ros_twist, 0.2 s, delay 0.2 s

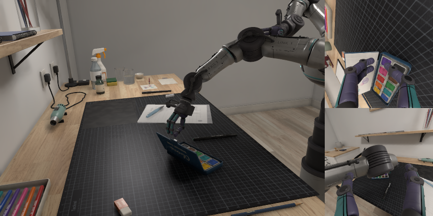R 237 85 1081, 32 94 -12, 95 -32 0, 83, tips 0 -50 96, 8 49 97, -8 49 97. L 418 397 807, 10 58 -81, -14 -80 -59, 16, tips 0 14 96, 8 -13 96, -8 -13 96. Camera 22 1025 1161, 53 -77 -34, -83 -56 -4

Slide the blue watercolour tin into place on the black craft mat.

right_twist: {linear: {x: 0.000, y: 0.000, z: 0.000}, angular: {x: 0.00, y: 0.00, z: 0.00}}
right_gripper: {position: 0.083}
right_thumb: {thumb_x: 0.000, thumb_y: 0.000, thumb_z: 0.000}
right_index: {index_x: 0.000, index_y: 0.000, index_z: 0.000}
right_middle: {middle_x: 0.000, middle_y: 0.000, middle_z: 0.000}
left_twist: {linear: {x: -0.115, y: -0.023, z: 0.003}, angular: {x: -0.05, y: 0.02, z: -0.14}}
left_gripper: {position: 0.016}
left_thumb: {thumb_x: 0.000, thumb_y: 0.000, thumb_z: 0.000}
left_index: {index_x: 0.000, index_y: 0.000, index_z: 0.000}
left_middle: {middle_x: 0.000, middle_y: 0.000, middle_z: 0.000}
